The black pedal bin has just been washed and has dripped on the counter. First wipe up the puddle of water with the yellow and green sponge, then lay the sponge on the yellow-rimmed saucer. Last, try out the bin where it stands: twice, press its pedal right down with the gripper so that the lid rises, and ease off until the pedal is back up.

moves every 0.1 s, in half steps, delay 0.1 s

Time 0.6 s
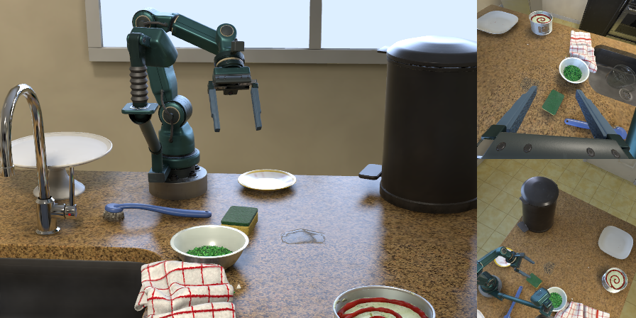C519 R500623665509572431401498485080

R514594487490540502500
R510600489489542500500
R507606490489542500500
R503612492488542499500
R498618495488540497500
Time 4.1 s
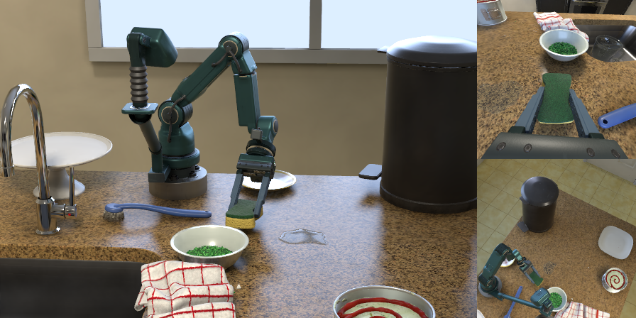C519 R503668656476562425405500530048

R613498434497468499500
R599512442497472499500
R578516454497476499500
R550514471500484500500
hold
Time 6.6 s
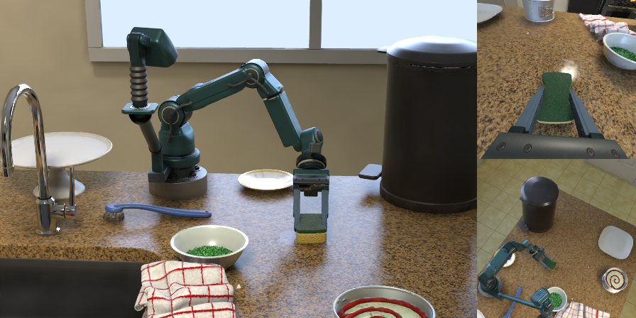C519 R537674647493561421400500509048

R435504507
R439504505
R454502505
hold
hold
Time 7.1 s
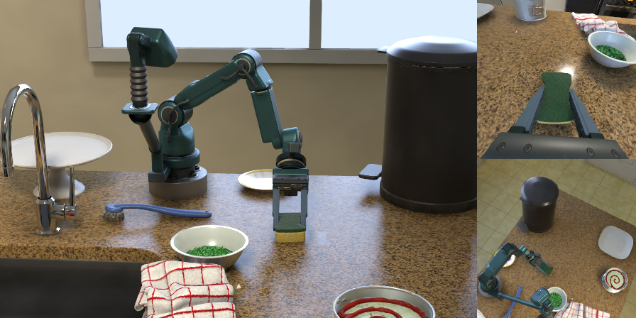C519 R526674648493561421400500509048

hold
hold
hold
R497478508
R499454522500498500500
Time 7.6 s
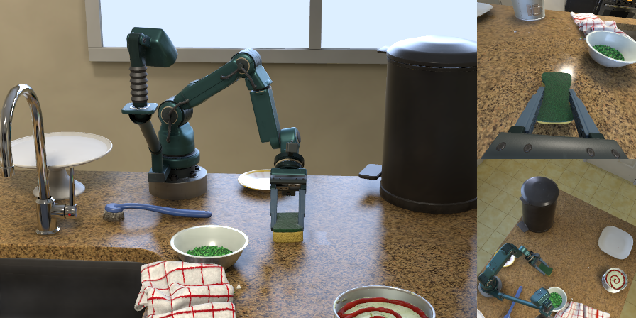C519 R525674649493561421400500509048

R500444559501494502500
R500448594499490503500
R499460621499488503500
R496468633501486502500
R493474637501486502500
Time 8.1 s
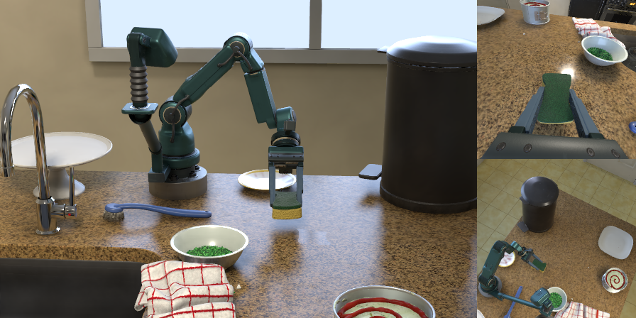C519 R525665664497561421400499504048

R490480640501484502500
R486484640501482502500
R484488641500482500500
R482492640502482499500
R480498641502482499500
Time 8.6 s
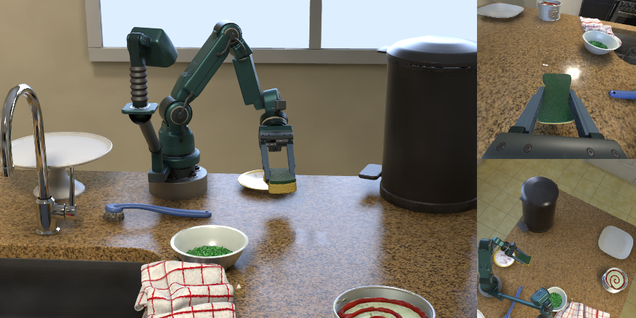C519 R524661692506561421400499491048

R477510640502480499500
R475520636502480499500
R476524614500484500500
R480522588500488500500
R487516554
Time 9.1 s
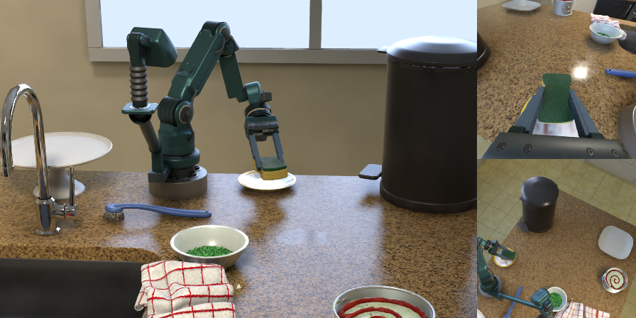C519 R519663718517561423402500478048

R493510529
hold
hold
hold
R500500500
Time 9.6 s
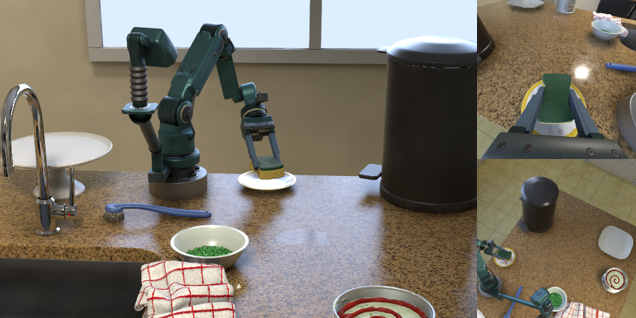C519 R518665724519561423403500476048

R501508502
R502524504
R502536504
R502542504
R501536502
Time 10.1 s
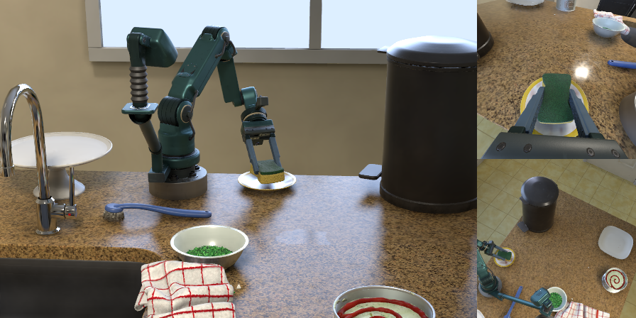C519 R518668724519561423403500476048

R501522502
hold
hold
hold
R500500500500500500532
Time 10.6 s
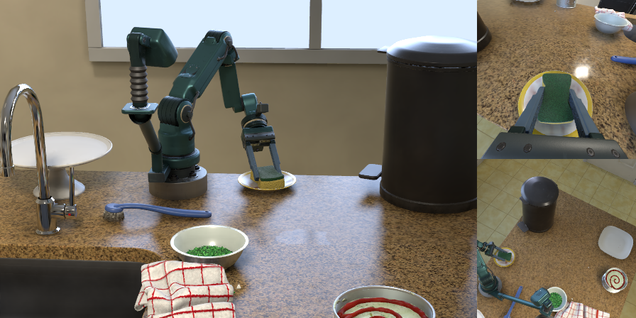C519 R518672724519561423403500476048

hold
hold
hold
hold
hold
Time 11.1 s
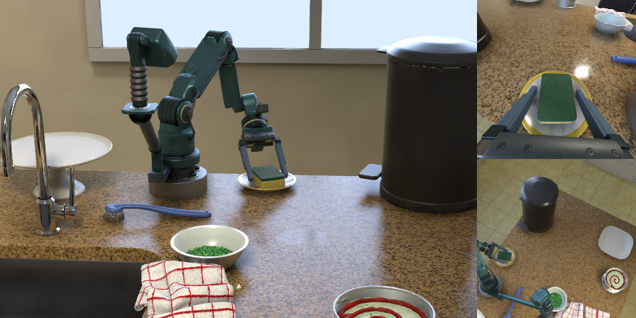C519 R518672724519561423403500476080

R500474500
R501446502
R500420509
R506414513500496500486
R543430513500486500500
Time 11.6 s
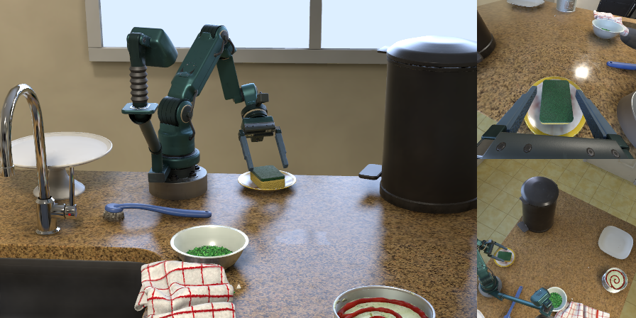C519 R519663725519561423403500476080

R586454510497474499482
R625478505497464499500
R643492502495458498484
R654500501497454497500
R658502500497452497483
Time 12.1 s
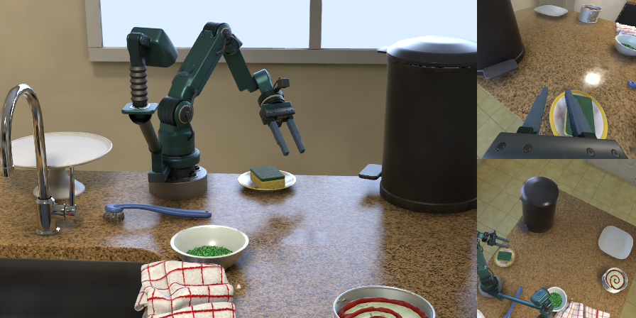C519 R538656727534561428409500458034

R658504501497452497500
R658504501497450497483
R658506500497450497500
R650510496496452495500
R619522493498464496500
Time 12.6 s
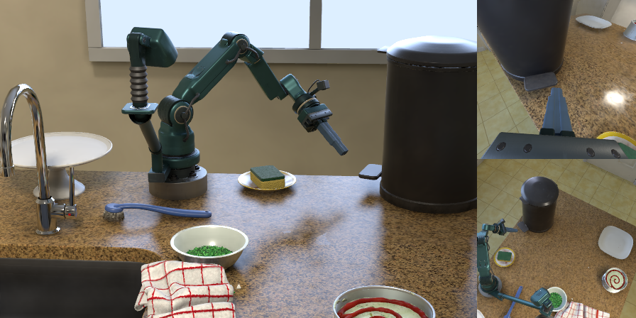C519 R570657726556559441428500431000

R585534488499476498500
R548532489
hold
hold
hold
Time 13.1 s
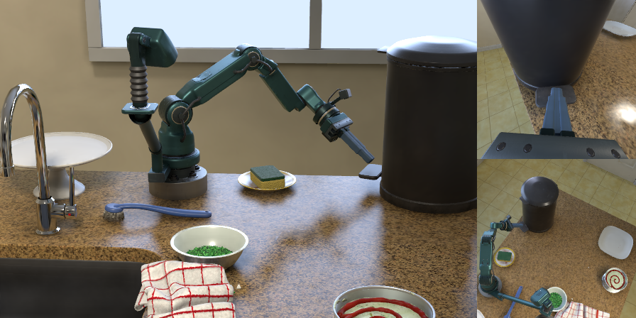C519 R584661725564558449438500422000

hold
hold
R500512500
R500522500
R500528500
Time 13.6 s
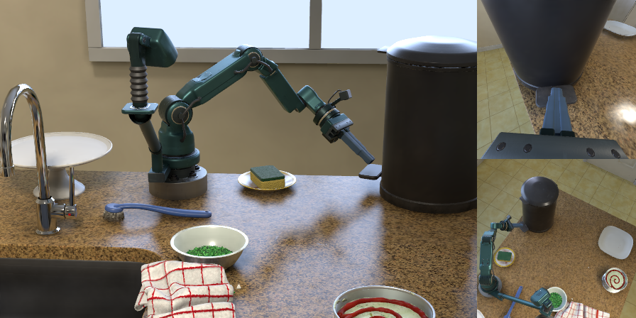C519 R584662725564558449438500422000

R500528500
R500530500
R500530500
R498540501
R496548500
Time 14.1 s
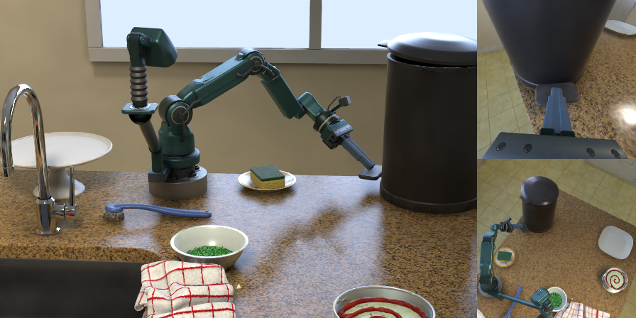C519 R584666725565556449438500422000

R496548500
R495546498
R497538497
R497532497
R499524498502500504500
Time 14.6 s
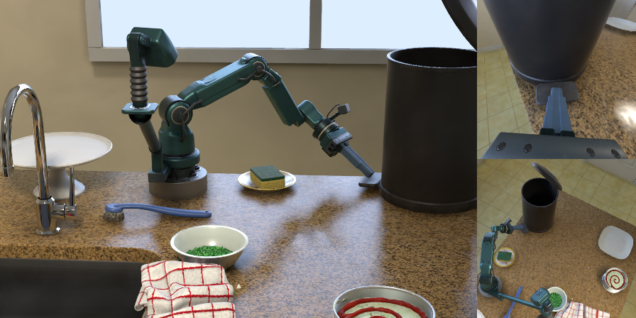C519 R584671725565556449438500422000

hold
R499512498
hold
hold
R497504499
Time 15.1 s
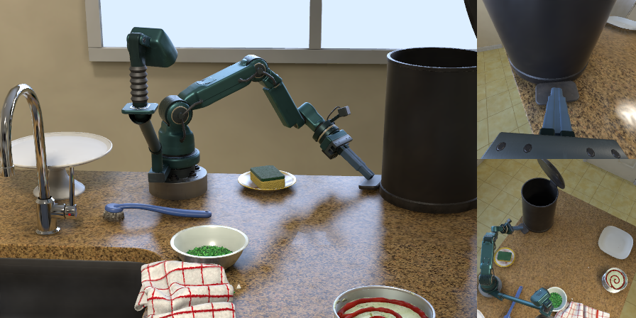C519 R584672725565556449438500422000

R497496499
R497488499
R500482500
R500480500
R500480500
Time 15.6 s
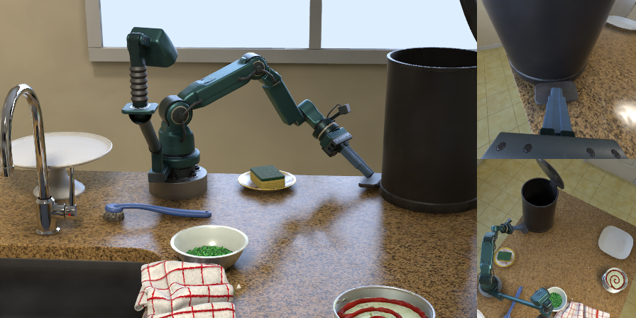C519 R584671725564557449438500422000

R500482500
R500484500
R500484500
R500484500
R500486500
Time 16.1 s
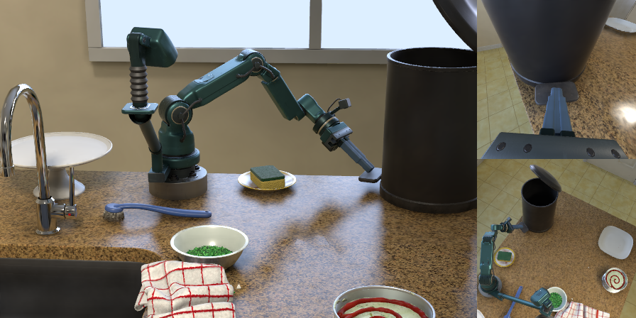C519 R584667725564557449438500422000

R500486500
R500486500
R500488500
R500492500
hold
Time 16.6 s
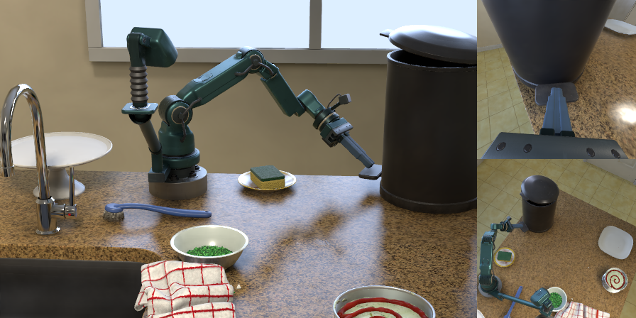C519 R584664725564557449438500422000

hold
hold
R500508500
R500518500
R500528500
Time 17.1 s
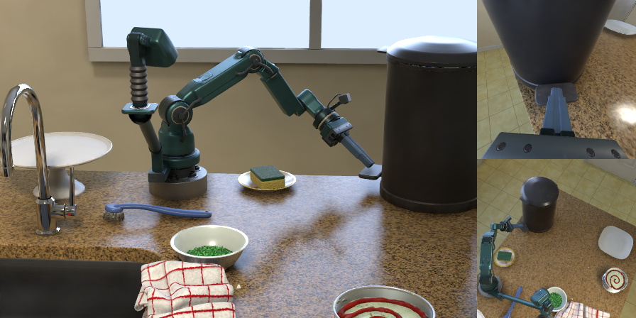C519 R584665725564557449438500422000

R500532500
R497540499
R497548499
R497548497
R497546497
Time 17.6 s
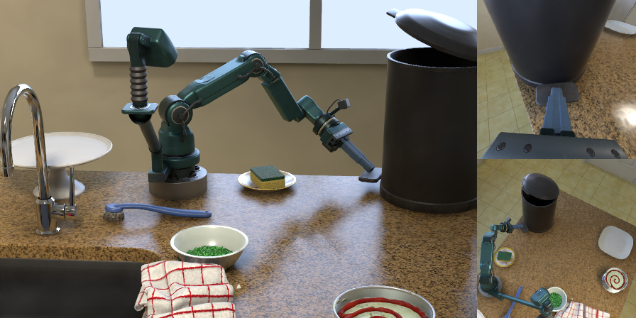C519 R584668725566555448438501422000

R497540497
R497532497
hold
hold
hold
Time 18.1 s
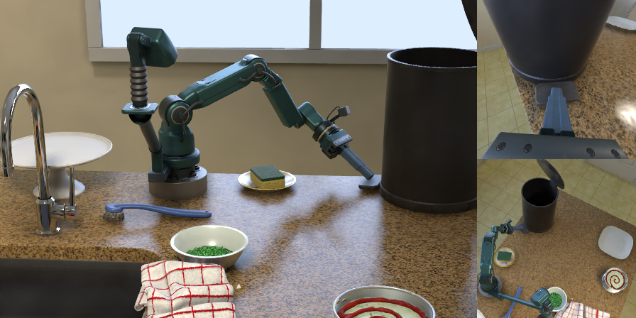C519 R584672725565556449438500422000

hold
hold
R498502501
R498496501
R500488500
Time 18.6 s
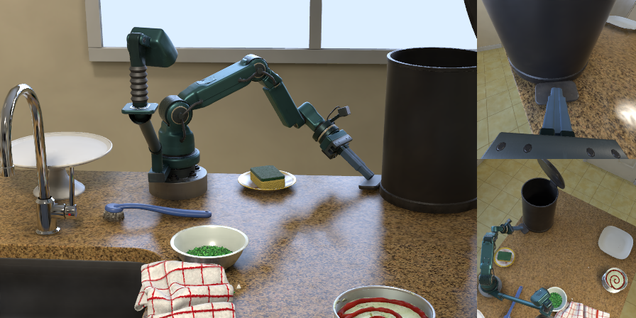C519 R584672725565557449438500422000

R500482500
R500480500
R500480500
R500482500
R500484500
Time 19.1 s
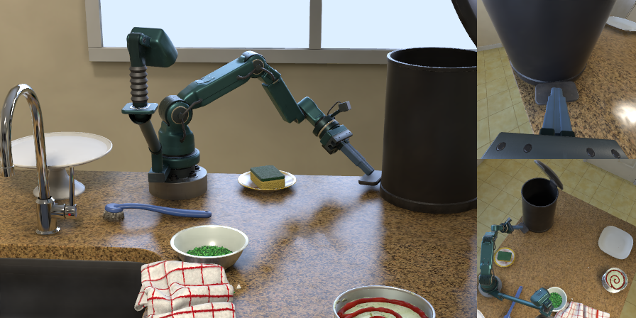C519 R584669725564557449438500422000

R500484500
R500484500
R500486500
R500486500
R500488500
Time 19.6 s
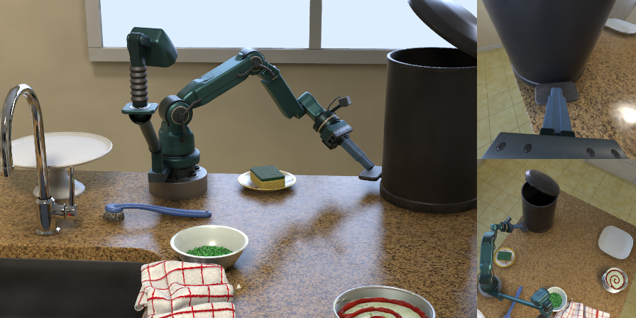C519 R584666725564557449438500422000

R500486500
R495476502
R488464508500500500524
R471446518
R450436531500500500540
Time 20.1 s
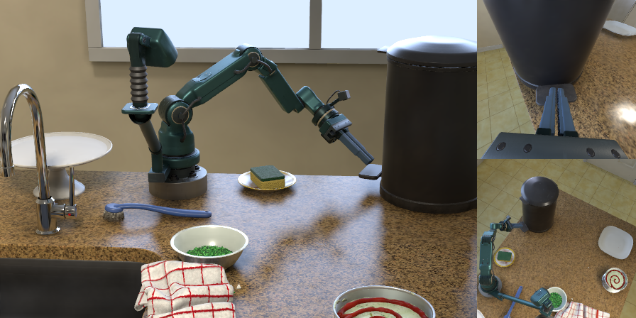C519 R583661725564557449438500422019

R428432545500500500540
R413436556500500500536
R412448557
R422460550
R447476533
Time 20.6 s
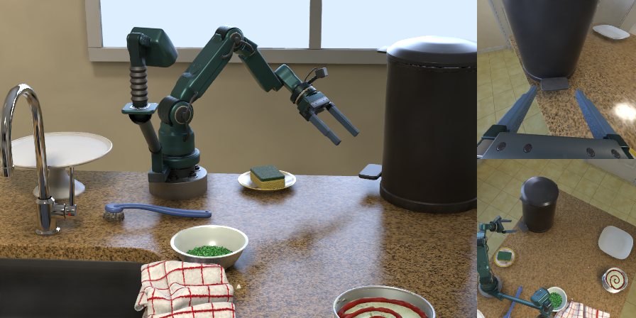C519 R568649735565557450438500421080

R471488518
hold
hold
hold
hold
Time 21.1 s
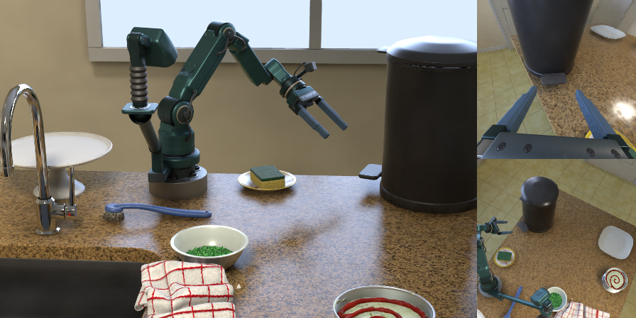C519 R563646738564557449438500421080

hold
hold
hold
hold
hold
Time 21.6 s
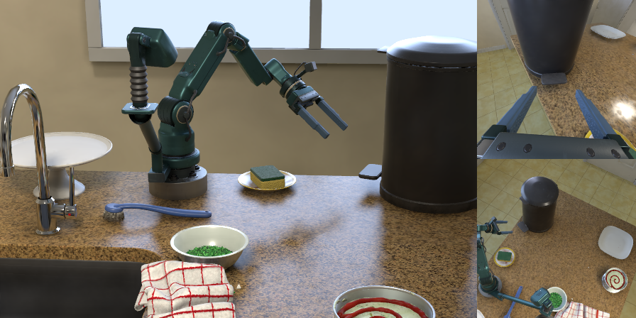C519 R563646738564557449438500422080

hold
hold
hold
hold
hold
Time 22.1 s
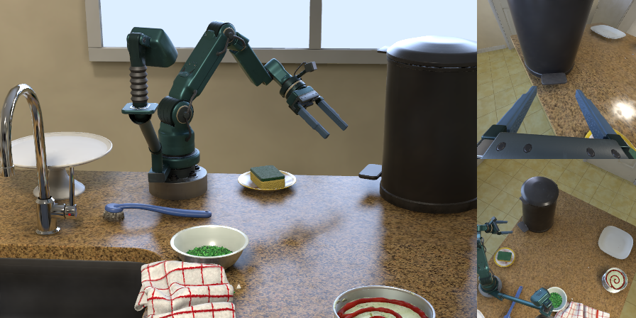C519 R563646738564557449438500421080

hold
hold
hold
hold
hold
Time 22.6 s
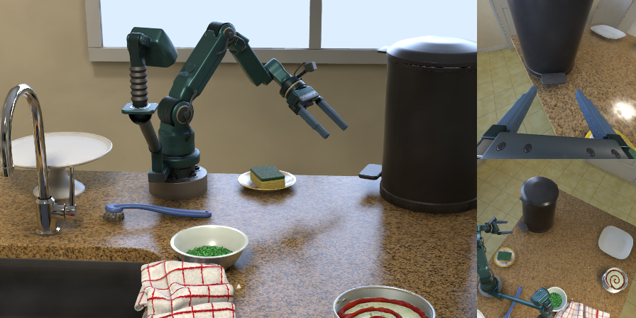C519 R563646738564557449438500421080

done
